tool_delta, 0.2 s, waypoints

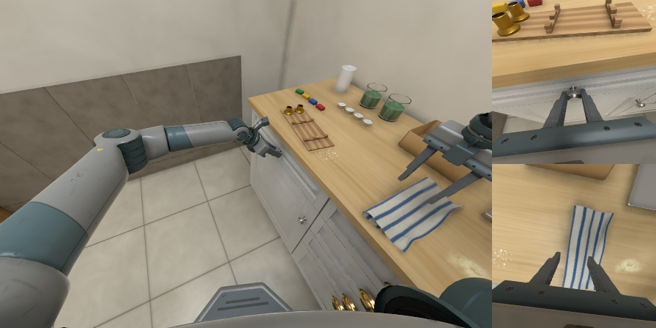R 454 395 264, 0 100 0, 44 0 -90, 68. L 135 573 572, 64 71 29, 41 0 -91, 34. Base. Head -6 49. Camera 608, 0 75 66, 100 0 0

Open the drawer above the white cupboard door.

R500501500500500500500 L501503500500500500490 B500500500
